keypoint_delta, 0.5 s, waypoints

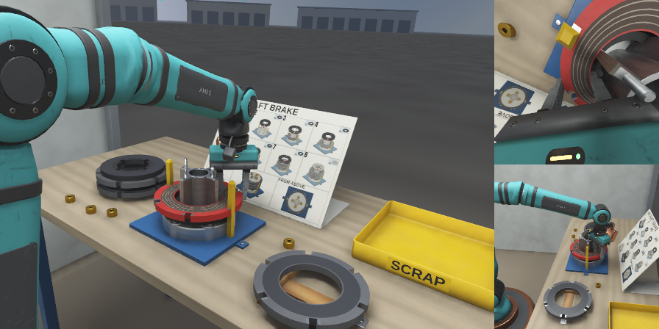R -20 395 845, 0 100 0, -99 0 -15, 48. Camera 482, 1 35 94, 100 -4 0

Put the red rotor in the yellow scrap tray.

R500445500490500498510499501
